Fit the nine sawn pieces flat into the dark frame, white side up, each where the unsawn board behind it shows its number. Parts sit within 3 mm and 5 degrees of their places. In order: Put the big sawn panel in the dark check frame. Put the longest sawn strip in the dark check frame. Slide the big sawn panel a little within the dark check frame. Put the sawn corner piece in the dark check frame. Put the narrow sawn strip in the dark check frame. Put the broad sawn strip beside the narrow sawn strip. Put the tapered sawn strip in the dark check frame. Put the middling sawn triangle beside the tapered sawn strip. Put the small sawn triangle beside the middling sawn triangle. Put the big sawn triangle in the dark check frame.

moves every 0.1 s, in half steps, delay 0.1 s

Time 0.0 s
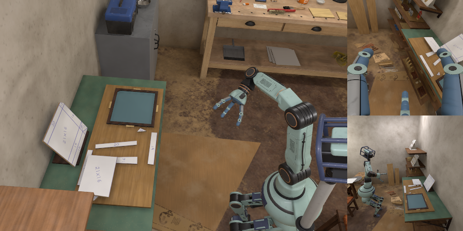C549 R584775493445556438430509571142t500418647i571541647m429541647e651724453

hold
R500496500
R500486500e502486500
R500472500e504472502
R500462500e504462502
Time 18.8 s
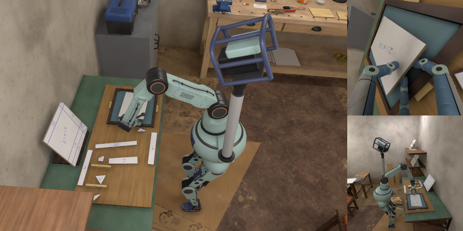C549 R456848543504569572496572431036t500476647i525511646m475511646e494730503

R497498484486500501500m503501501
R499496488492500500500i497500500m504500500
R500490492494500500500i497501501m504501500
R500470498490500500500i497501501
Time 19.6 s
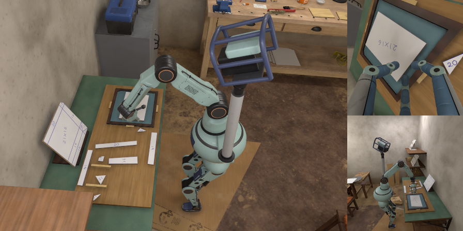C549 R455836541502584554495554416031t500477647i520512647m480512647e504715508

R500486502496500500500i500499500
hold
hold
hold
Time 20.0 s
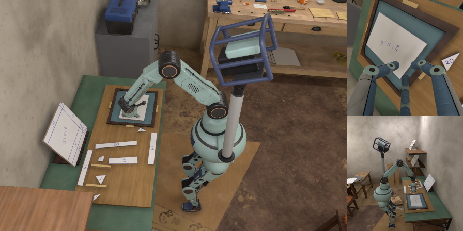C549 R455833541502586551495551414031t500477647i520511647m480512647e508711511

Rt500492503i507504503m493504503
Rt500473506i523514505m476513505
Rt500459503i540523502m460523502
Rt500455497i541524497m458524497
Rt500470495i529517494m471517494
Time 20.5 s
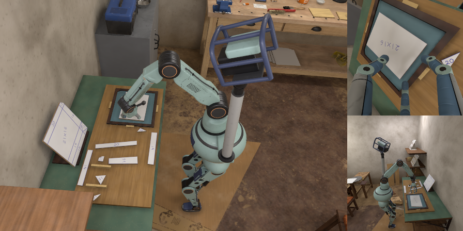C549 R455833541502586551495551414099t500442652i550529652m450529652e508711511

Rt500482495m486508495
hold
Rt500496499
Rt500499500
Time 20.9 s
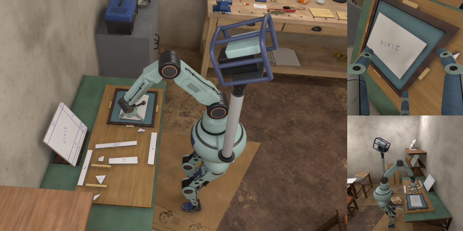C549 R455833541502586551495551414142t500417646i571541646m429541647e508711511

R500498500500502500500t500507500i494497500m505497500
R498488498t500513500i489494500m511494500
R496478492498506502500t500512500i489494500m510494500
R487478477492520510500t500509500i490494500m509495500
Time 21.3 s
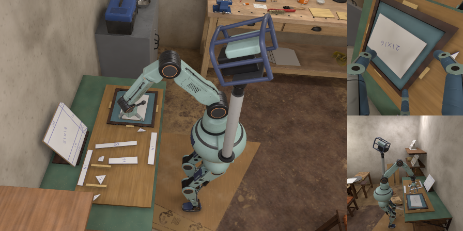C549 R455831541503586551494551414129t500427647i562536647m437536647e508711511

R478482457485534521500t500506500i490494500m510494500
R471486441479548531500t500505500i490494500m510494500
R469488431476556541500t500505500i490494500m510494500
R471492427474558547500t500507500i490494500m510494500
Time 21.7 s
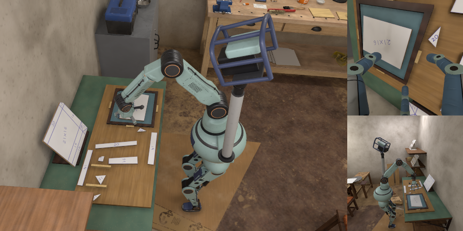C549 R450828530499592540460536416104t500436647i550529647m449529647e510708509

R475498427470558547500t500508500i490494500m510494500
R477506423464562538500t500509500i490494496m510494498
R476516419459564522500t500509500i490494492m510494493
R475528421462566500500t500509500i488493487m510494489
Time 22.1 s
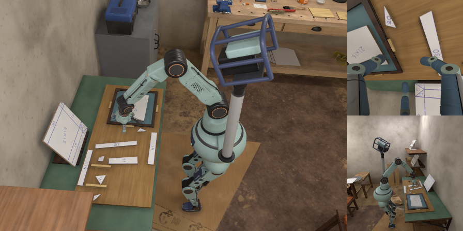C549 R444828513484596522420501440078t500446647i537521644m462522646e514705507

R477540425467562481500t500508500i489494490m510494489
R481548439475550473500t500511493i496498494m509495492
R488550456483536475500t500512489i497499498m503498496
R495544476491522484500t500512488i498499500m502499499
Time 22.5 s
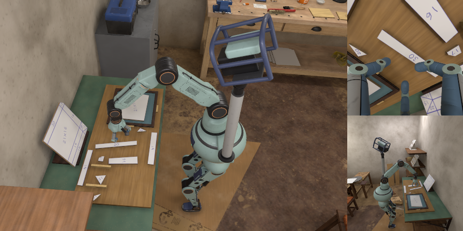C549 R440837498502600504402503478051t500459643i526515633m474515633e504715504

R500534490496510494500t500510494i499499500m501499500
R502518498t500506500i493495496m509495496
R500506500t500496504i499499500m501500500
Rt500499499
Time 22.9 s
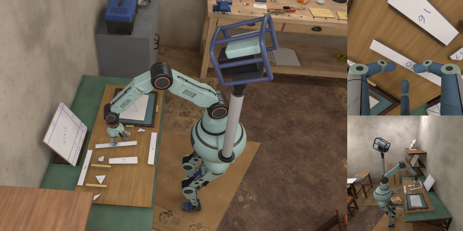C549 R440843495507600501401507485037t500469637i522512631m479512631e499722503

Rt500502496
R500504500t500504496
R502522500t500504497i493496497m507496497
R502540500t500502499i501501500m499500500
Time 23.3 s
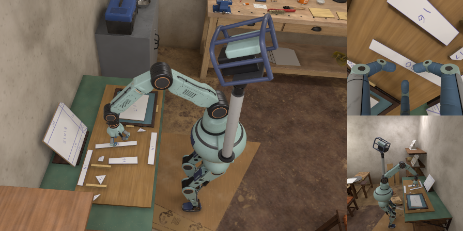C549 R439843495507600501401507485039t500471633i523513633m476514632e499722503

R502546500m498501501
R500540500
R502528500
R500516500
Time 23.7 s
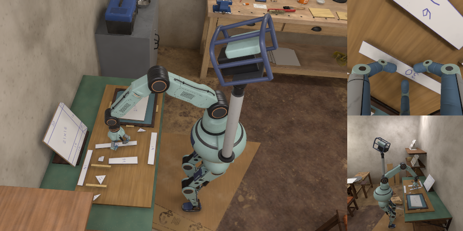C549 R440853495507600501401507485039t500472632i524514632m476514633e495728503

hold
R500502500
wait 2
Rt500505501i496498500m505497500
hold
Rt500504500i496497500
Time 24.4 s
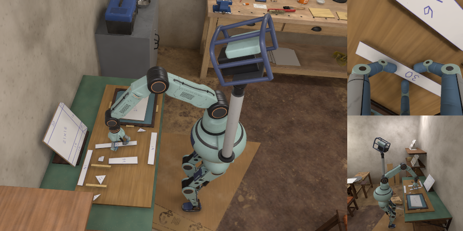C549 R440854495507600501401507485035t500475632i523513633m478513633e495728503

Rt500503500i496497500m501500500
Rt500498500i499499500m502499499
Rt500500499i496498497m505497497
Rt500502498i494497496m508496496
Rt500500499i496499497m505498497
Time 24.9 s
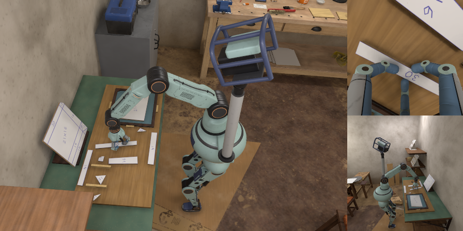C549 R440854495507600501401507485031t500477632i521511633m479511633e495728503

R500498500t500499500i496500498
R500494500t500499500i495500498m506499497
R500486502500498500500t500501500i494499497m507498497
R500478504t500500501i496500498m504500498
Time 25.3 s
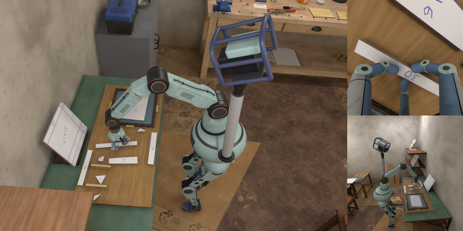C549 R440853495507600501401507485030t500477631i521510632m480510632e495728503

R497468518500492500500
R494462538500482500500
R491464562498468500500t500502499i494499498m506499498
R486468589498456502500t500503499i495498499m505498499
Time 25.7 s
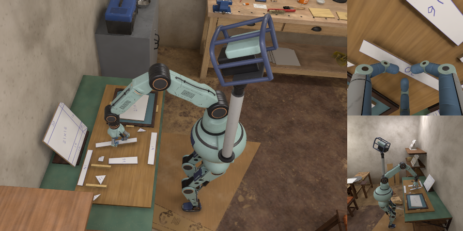C549 R439847500507600502403507478026t500477632i519510631m482510631e497724505

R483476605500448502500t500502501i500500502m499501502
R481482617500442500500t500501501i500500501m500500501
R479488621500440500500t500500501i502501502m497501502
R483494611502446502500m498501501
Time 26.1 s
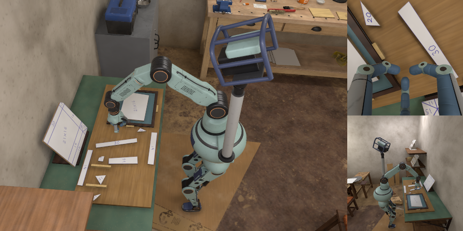C549 R436841522505600502418506444022t500480632i516509632m484509632e498722516

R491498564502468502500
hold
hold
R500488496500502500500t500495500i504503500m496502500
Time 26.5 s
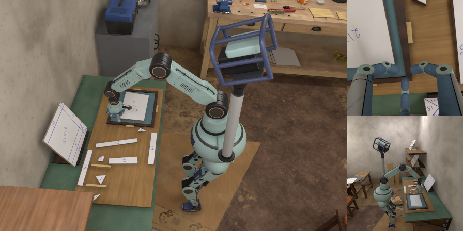C549 R434840536503600504435505425024t500480632i517510633m483510632e498724523

R502478492500504500500t500492500i507504500m493504500
R505478472500514500500
R510484446500526498500
R515492419500538498500
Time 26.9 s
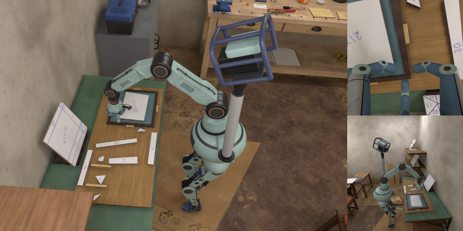C549 R434837534504600504431505428037t500473632i523513633m477513632e499721522

R516498405502546498500
R516504399502550498500
R518512401500548496500
R514520415500542496500
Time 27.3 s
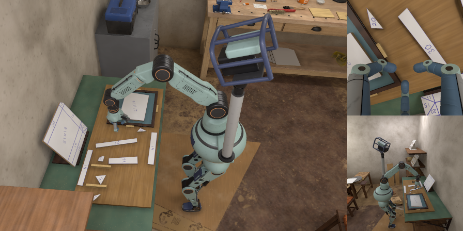C549 R437836514506600503412507454040t500472632i524514633m476514633e501719512

R511522437500532498500
R506522460500520500500
R503522478500510500500
R502516492
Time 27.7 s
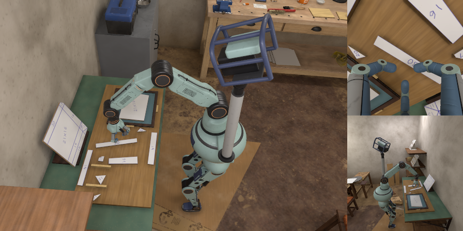C549 R440841500508600502403509477040t500472632i524514633m476514633e499721505

hold
hold
hold
R500520500
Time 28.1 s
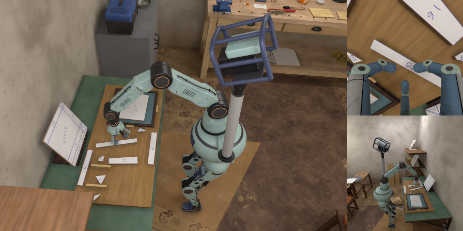C549 R440843499509600502403509479040t500472632i524514633m476514633e498722505

R502542500500502500500
R500548500
R500540502
R500528502
